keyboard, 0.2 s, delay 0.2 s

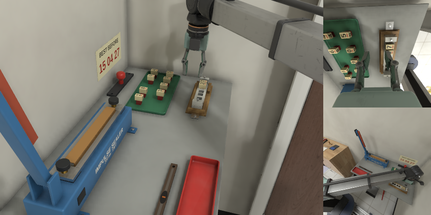R 125 417 886, 0 100 1, 97 1 -25, 40. Base. Camera 1345, 2 54 84, 100 -4 0

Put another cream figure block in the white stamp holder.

> a36 w23 q1
